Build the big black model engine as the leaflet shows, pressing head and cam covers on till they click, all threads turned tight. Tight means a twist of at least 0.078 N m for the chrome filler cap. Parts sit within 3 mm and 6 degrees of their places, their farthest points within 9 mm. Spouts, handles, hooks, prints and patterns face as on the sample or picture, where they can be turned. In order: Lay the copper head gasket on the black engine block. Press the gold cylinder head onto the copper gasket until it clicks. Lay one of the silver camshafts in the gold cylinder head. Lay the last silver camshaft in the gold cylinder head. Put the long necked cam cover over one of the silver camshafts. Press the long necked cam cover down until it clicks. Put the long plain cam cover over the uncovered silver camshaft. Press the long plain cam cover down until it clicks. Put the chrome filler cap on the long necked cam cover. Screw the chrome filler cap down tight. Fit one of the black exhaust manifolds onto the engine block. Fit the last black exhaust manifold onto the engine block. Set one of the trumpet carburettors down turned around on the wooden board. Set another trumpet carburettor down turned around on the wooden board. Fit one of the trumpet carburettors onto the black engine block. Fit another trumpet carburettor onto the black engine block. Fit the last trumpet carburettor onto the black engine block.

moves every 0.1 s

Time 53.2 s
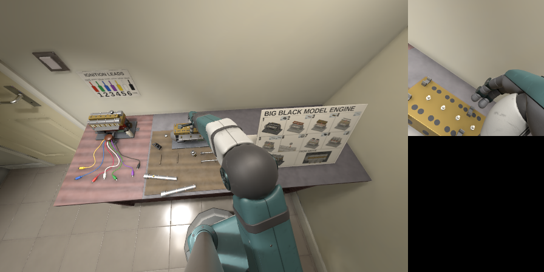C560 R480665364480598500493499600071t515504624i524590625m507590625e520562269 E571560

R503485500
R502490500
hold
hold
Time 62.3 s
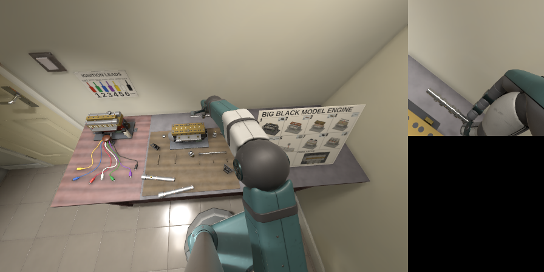C560 R498657377489599499492500600000t515535625i516557626m506544570e527565273 E571560

R501500500 B500500463
R502500500 B500500447
R502500500 B500500438
R501499500 B500500437
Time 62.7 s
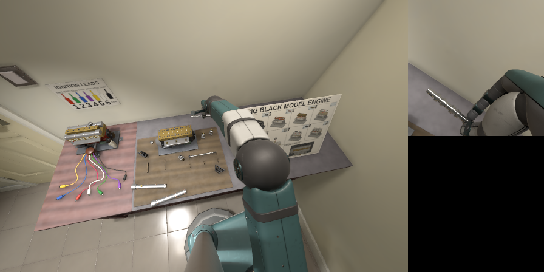C560 R498657377489599499492500600000t515535625i516557626m506544570e526565273 E571560

B500500444
B500500457
R499500499 B500500475
B497500492
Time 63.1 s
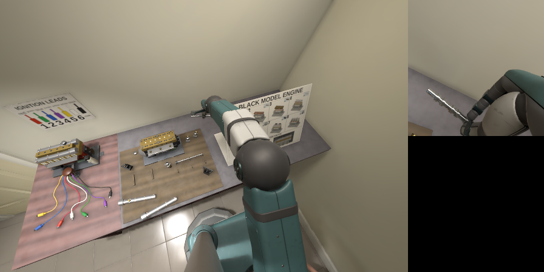C560 R498657377489599499492500600000t515535625i516557626m506544570e526565273 E570560

R498500499 B488500501
B476500502
B463500501
B452500500
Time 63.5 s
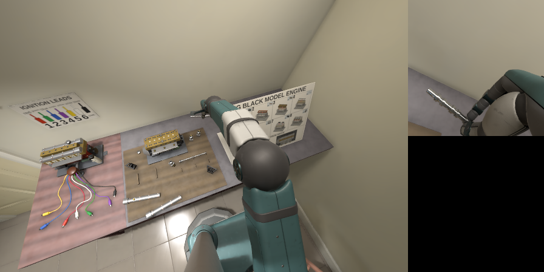C560 R497657377489599499492500600000t515535625i516557626m506544570e526565272 E570560

B443500500
B437500499
B434500499
B434500499
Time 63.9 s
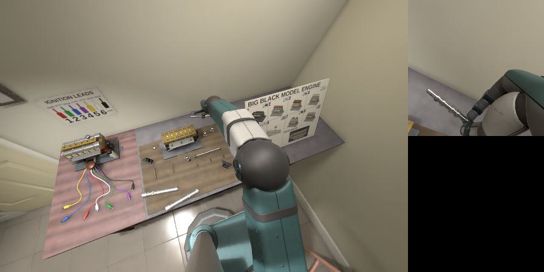C560 R498657377489599499492500600000t515535625i516557626m506544570e527565273 E571560

B436500500
B442500500
B450500500
B459500500
